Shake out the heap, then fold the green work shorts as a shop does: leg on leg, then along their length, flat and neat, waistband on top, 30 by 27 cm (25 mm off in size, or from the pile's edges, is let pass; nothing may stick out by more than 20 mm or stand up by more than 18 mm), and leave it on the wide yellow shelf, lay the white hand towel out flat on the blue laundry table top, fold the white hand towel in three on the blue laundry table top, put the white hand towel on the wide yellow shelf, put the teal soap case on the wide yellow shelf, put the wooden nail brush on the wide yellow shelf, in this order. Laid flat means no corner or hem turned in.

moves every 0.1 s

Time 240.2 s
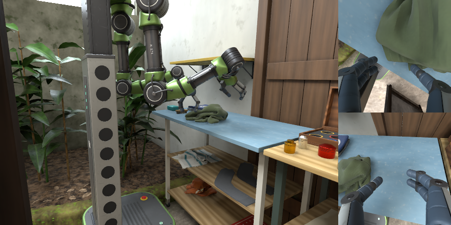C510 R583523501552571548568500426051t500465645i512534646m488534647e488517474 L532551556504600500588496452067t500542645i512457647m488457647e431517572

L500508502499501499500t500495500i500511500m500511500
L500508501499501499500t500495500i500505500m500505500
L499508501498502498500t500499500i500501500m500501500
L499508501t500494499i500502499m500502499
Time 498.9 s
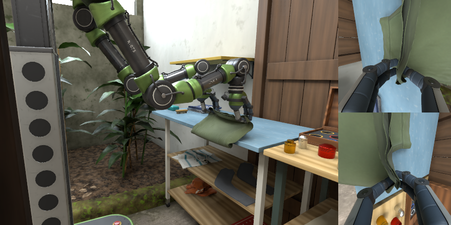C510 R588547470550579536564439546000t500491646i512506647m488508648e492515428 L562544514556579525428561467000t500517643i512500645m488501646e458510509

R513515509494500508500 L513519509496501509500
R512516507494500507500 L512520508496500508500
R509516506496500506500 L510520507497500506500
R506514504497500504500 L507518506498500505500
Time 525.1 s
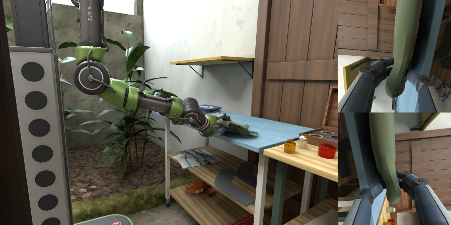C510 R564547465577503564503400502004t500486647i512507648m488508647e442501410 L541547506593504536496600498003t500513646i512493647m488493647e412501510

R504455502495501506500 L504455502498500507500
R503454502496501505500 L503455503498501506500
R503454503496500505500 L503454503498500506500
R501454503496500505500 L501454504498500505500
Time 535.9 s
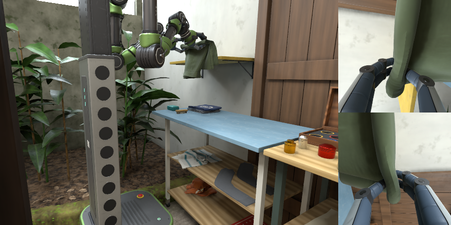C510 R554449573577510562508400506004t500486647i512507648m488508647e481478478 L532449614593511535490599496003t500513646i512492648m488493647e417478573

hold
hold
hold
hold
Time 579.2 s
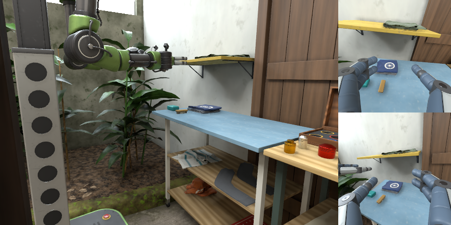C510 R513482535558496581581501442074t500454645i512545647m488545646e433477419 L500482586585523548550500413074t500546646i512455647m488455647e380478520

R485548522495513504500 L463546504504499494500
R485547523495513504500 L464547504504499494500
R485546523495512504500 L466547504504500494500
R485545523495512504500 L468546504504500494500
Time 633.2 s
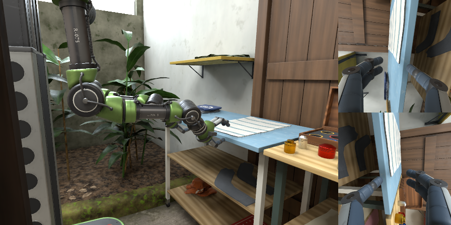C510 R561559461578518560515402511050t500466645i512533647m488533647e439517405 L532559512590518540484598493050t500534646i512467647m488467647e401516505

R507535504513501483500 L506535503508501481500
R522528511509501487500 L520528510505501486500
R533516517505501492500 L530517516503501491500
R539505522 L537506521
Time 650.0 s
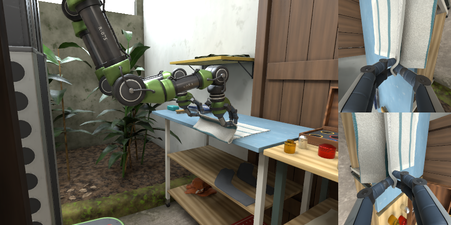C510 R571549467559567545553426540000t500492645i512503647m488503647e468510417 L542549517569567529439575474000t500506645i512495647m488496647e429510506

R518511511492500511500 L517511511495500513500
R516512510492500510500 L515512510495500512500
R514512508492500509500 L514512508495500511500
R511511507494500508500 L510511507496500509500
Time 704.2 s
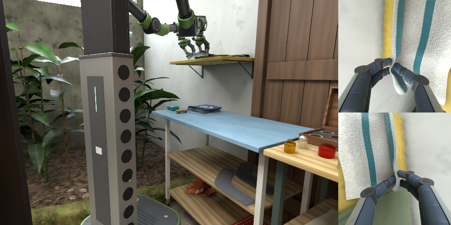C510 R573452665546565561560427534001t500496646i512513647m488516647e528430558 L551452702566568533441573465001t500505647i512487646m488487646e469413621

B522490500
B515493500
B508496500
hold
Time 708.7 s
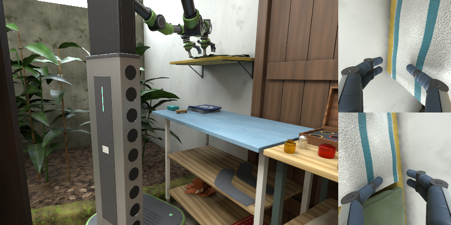C510 R583455670549562562557424531051t500466645i512534647m488534646e537429562 L562455707568565534444576467051t500535645i512467647m488467646e478407626

R500496498 L500496498501501499500
R500496499 L500496498
L499496498
R501497499500500499500 L499495498
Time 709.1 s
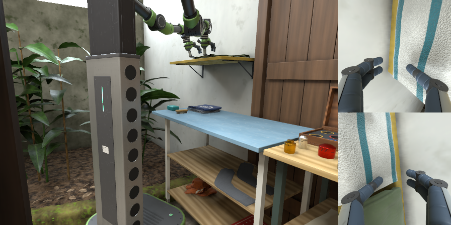C510 R583454670549561562556423531050t500466645i512533646m488534646e536429562 L562455708569564534444577468050t500534645i512467647m488467646e478407627

R501496499 L499496498500500499500
L499496498
R500496499 L500496498
R500496499501500499500 L500496498
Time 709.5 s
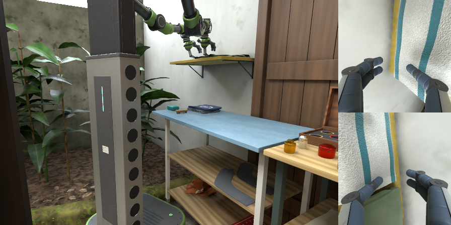C510 R584453671549561562556423531050t500466645i512533646m488534646e537428563 L562453708570563534445577468050t500534645i512467647m488467646e478407627

R500496499 L500496497501500499500
R500497498 L499497497
hold
hold
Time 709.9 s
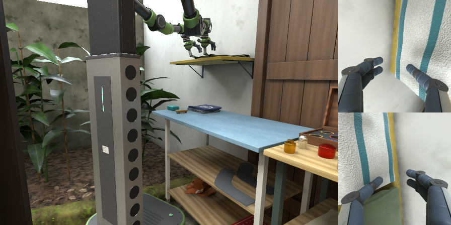C510 R584453671550560562555422531050t500466645i512533646m488534646e536428562 L563453708570563534446578469050t500534645i512467647m488467646e478407627

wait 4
R499498498
hold
hold
hold
R499491497502502502500t500496500i500504500m500504500 L498493498501499500500
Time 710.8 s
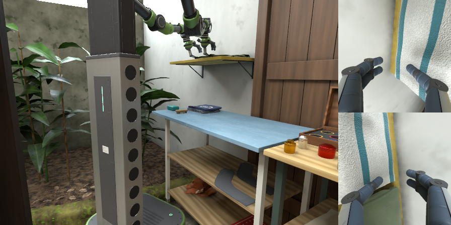C510 R584452671550560562555422531050t500466645i512533646m488534646e536428562 L563453708570563534446578469050t500534645i512467647m488467646e478407627

R497481496504504505500t500487500i500513500m500512500 L497485499
R492469491507508509500t500479500i500521500m500520500 L493471501503498499500
R486464486510511512500t500474500i500526500m500525500 L490460504503497498500
R480468481511513513500t500479500i500521500m500521500 L487454506504497498500
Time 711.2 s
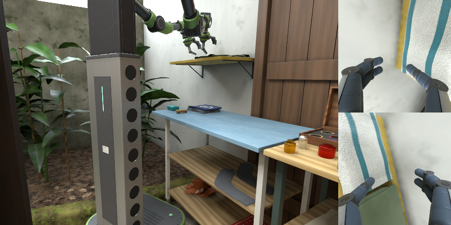C510 R581443668550560563566427518095t500443646i512555647m488555647e536430561 L560443710570561538447579469050t500534645i512467647m488467646e477409626

R477476479511514513500i500514500m500514500 L486453508503497498500
R476485478511513514500 L487459508503498498500
R477491479510513515500 L488465508
R475495477510513515500 L488470507
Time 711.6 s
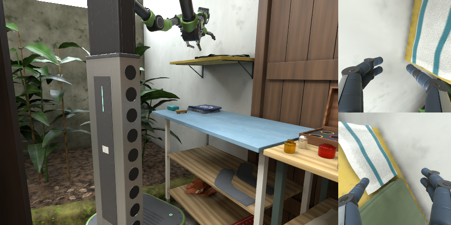C510 R573437661550561562579439497113t500434646i512565647m488565647e534437556 L556429713570558541450581471050t500534645i512467647m488467646e476408628

R472496475510514515500 L488469508501500499500
R467497471510514514500 L487468509
R465497469510514514500 L486466510501499498500
R463497468510513515500 L484466510
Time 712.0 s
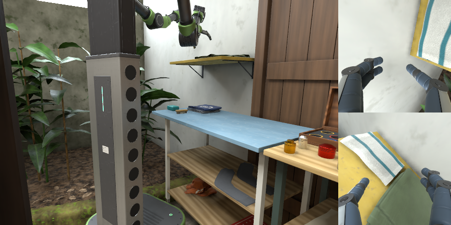C510 R561436651549562561586455476113t500434646i512565647m488565647e528445548 L552418717571557542451582471050t500534645i512467647m488467646e474403631

R462497469510513515500 L484466510
R463497470510514515500 L485468510501500499500
R464499471509514514500 L486467510
R464500472507512514500 L485467510501499499500
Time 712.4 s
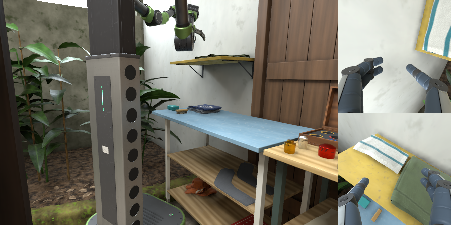C510 R550436642549563561587472459114t500434646i512565647m488565647e522453538 L547408721571556543452583472050t500534645i512467647m488467646e472397635

R461503472504510514500 L484464511501499499500
R458509470501507513500 L482461512
R455517469498504512500 L481459513500499499500
R455525469496503512500 L480459513
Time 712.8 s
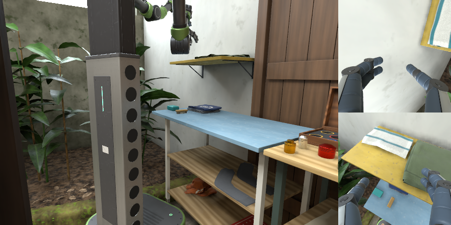C510 R533440631543570557586489450114t500434646i512565647m488565647e516458529 L540393726571555544453584471050t500534645i512467647m488467646e470388639

R457531471495502512500 L480460512501499499500
R463539475494502512500 L482463511
R469546479494502512500 L484467510501499499500
R479553486495503510500 L486472508
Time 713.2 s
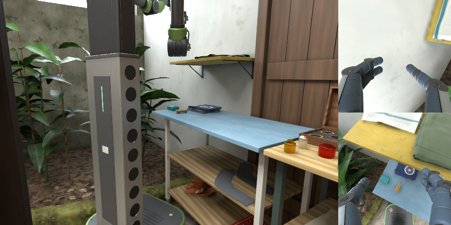C510 R521452623535578552585496448114t500434646i512565647m488565647e512462518 L535382731572554545454584472050t500534645i512467647m488467646e467377642

R486558493496504507500 L489478505
R491560499497504504500 L491483503
R493561502498503502500 L493487502
R493561504499503501500 L495490501
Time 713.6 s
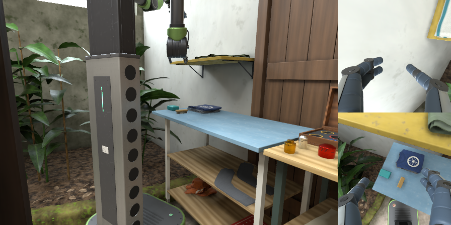C510 R516476623532583546583500444114t500434646i512565647m488565647e511464508 L531375733572553545455585472050t500534645i512467647m488467646e465370643

R493559505499503501500 L496493500
R494550505499502501500 L497495499
R496538504
R498522502500501501500
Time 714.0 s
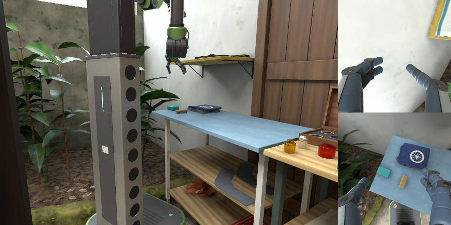C510 R514493625532584544581500442114t500434646i512565647m488565647e510465505 L530374734572553545455585472050t500534645i512467647m488467646e464367644

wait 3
R500499498
hold
L501499497
L501499496
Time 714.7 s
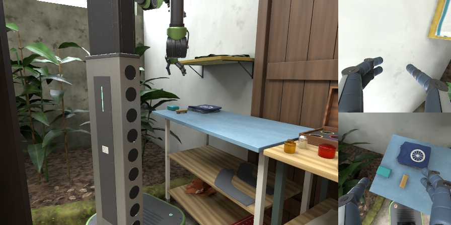C510 R514494625532584544581500441114t500434646i512565647m488565647e510465505 L530374734572553545455585472050t500534645i512467647m488467646e464367644

hold
hold
hold
R500500498
R500503498e500504502 L500503497e500500500
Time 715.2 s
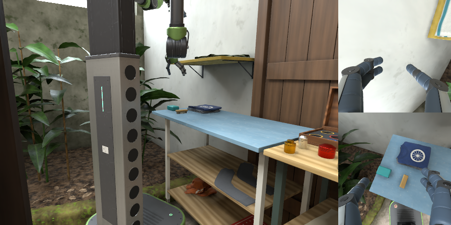C510 R514494625532584544581500441114t500434646i512565647m488565647e510465505 L530374734572553545455585472050t500534645i512467647m488467646e464368644

R500510499e500511502 L500510497e500507500
R500519499e500519502 L500519497e500516500
R500527499e500524502 L500526497e500524500
R500531499e500526501 L500531498e500528500
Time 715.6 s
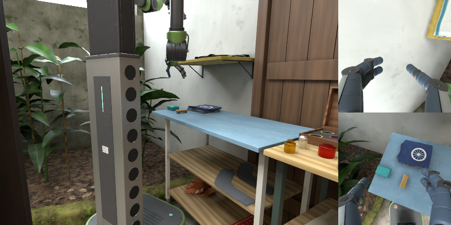C510 R514499625532584544581500441114t500434646i512565647m488565647e510470505 L530379734572553545455585472050t500534645i512467647m488467646e464374644

R500531498e500526501 L500530498e500528500
R500527498e500525501 L500527497e500525500
R500524498e500525502 L499523497e500522500
R500523498e500525502 L499523496e500521500
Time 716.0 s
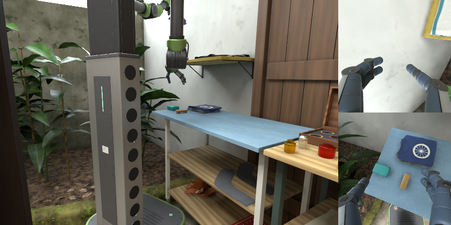C510 R514511625532584544581500441114t500434646i512565647m488565647e510479505 L530390734572553545455585472050t500534645i512467647m488467646e464384644

R500524498e500525502 L500523497e500521500
R500524499e500525502 L500523497e500520500
R500523499e500525503 L500522497e500520500
R500519499e500525503 L500519497e500516500
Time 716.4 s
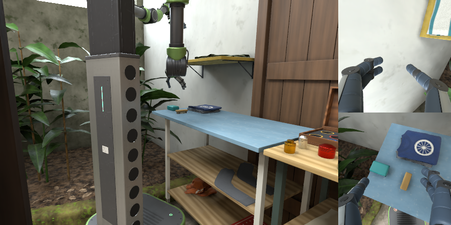C510 R514520625532584544581500441114t500434646i512565647m488565647e510488505 L530399734572553545455585472050t500534645i512467647m488467646e464393644

R500512498e500519503 L500512497
hold
hold
R500499499
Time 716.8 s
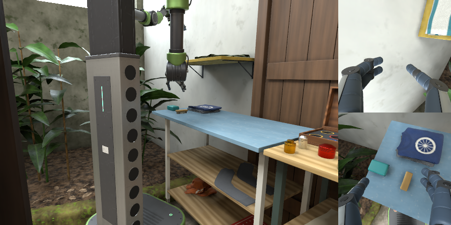C510 R514523625532584544581500441114t500434646i512565647m488565647e510493505 L530402734572553545455585472050t500534645i512467647m488467646e464396644

hold
hold
R500500500
R497503505500503500500
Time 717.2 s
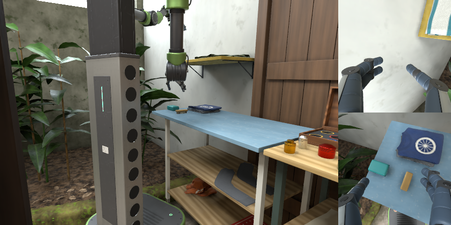C510 R514523625532584544581500441114t500434646i512565647m488565647e510493505 L530402734572553545455585472050t500534645i512467647m488467646e464396644

R493508513499506501500
R487515523498511502500
R483520530498515502500
R481523533498518502500
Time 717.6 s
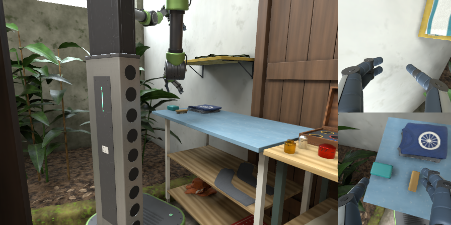C510 R510528634536586537572500430114t500434646i512565647m488565647e509492513 L530402734572553545455585472050t500534645i512467647m488467646e464396643

R482525532498519502500
R485528531498517503500
R487530529499515503500
R490528524499512503500
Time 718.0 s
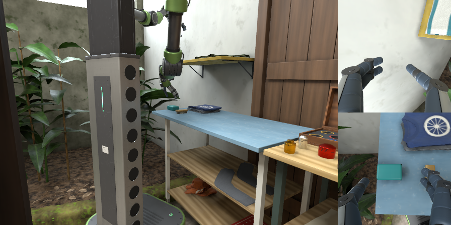C510 R505539645540588527556500417114t500434646i512565647m488565647e505487528 L530402734572553545455585472050t500534645i512467647m488467646e464396644

R493523517499509502500
R496513508
R498506502
hold
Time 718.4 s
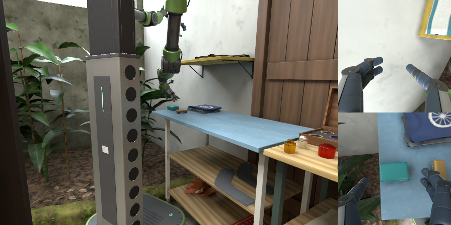C510 R503544648541588523551499414114t500434646i512565647m488565647e503483535 L530402734572553545455585472050t500534645i512467647m488467646e464396643

hold
hold
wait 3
R501499499
hold
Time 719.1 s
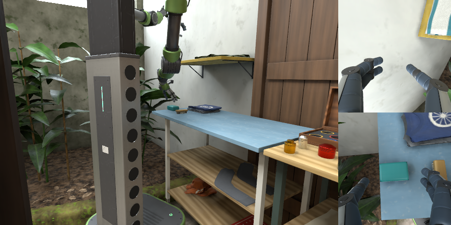C510 R503544648541588524551500414114t500434646i512565647m488565647e503483535 L530402734572553545455585472050t500534645i512467647m488467646e464396643

R501499499
hold
hold
R502504500
R503510501500501500500
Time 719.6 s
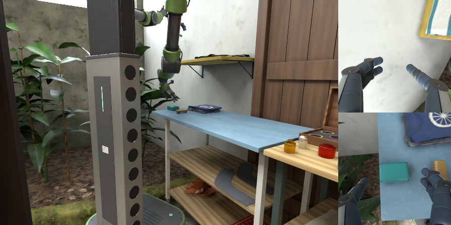C510 R504544649541588524551500414114t500434646i512565647m488565647e503483535 L530402734572553545455585472050t500534645i512467647m488467646e464396644

R505518502
R506523503
R508527504501500500500
R508527504
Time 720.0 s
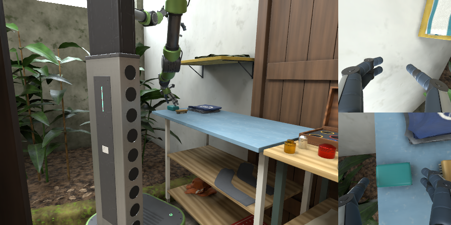C510 R506553650541588523550500413114t500434646i512565647m488565647e504482538 L530402734572553545455585472050t500534645i512467647m488467646e464396643

R507523503
R505517502
R503510500
hold
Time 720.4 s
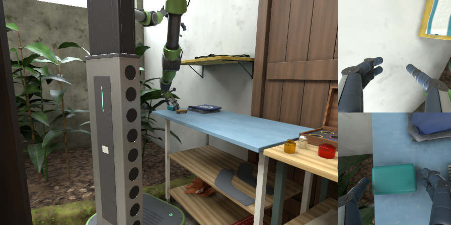C510 R508559651541588524550500413114t500434646i512565647m488565647e504479542 L530402734572553545455585472050t500534645i512467647m488467646e464396643

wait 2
Rt500503500i500497500m500497500
Rt500504500i500496500m500496500
hold
Rt500504500i500496500m500496500
Rt500504500i500496500m500496500
Rt500504500i500496500
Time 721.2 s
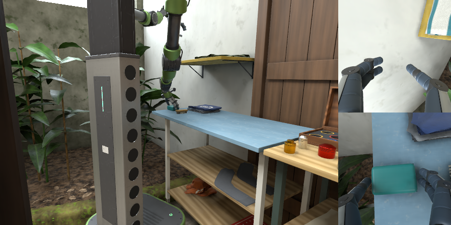C510 R508559651541588524550500413101t500441646i512559647m488559647e504479542 L530402734572553545455585472050t500534645i512467647m488467646e464396644

Rt500504500i500496500m500496500
Rt500504500i500496500m500496500
Rt500504500i500496500m500496500
Rt500504500i500496500m500496500
Rt500499500i500496500m500496500
Rt500501500i500499500m500499500
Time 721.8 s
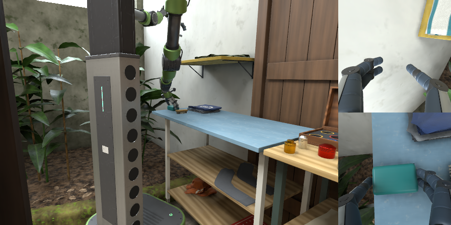C510 R508559651541588524550500413093t500445646i512554647m488554647e504479542 L530402734572553545455585472050t500534645i512467647m488467646e464396644

Rt500505500i500497500m500498500
Rt500510500i500496500m500496500
Rt500510501i500494501m500494501
Rt500510500i500492500m500492500
Ri500491500m500491500
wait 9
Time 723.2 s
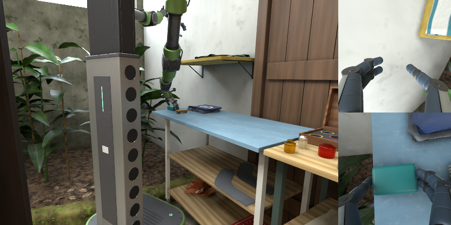C510 R508559651541588524550500413090t500446645i512553646m488553646e504479542 L530402734572553545455585472050t500534645i512467647m488467646e464396644

R501489497
R501478494500497500500
R503465487500493500500
R504457479500490501500
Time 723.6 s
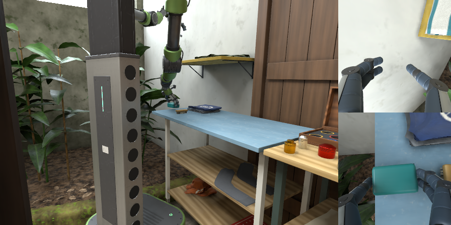C510 R508552649539588525554500416090t500446645i512553646m488553646e505482537 L530402734572553545455585472050t500534645i512467647m488467646e464396644

R506453470500488500500
R507453465500487500500
R506453464500487500500
R506452467500488500500
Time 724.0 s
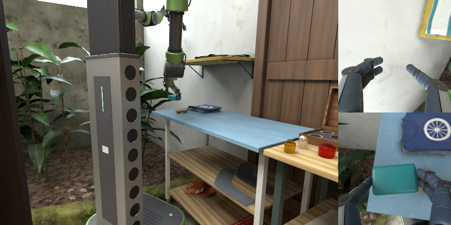C510 R510537639535588531565500424090t500446645i512553646m488553646e508489522 L531402734572553545455585472050t500534645i512467647m488467646e464396644

R505449472500490500500
R505446478500491500500
R504444482500493500500
R505443484499494500500
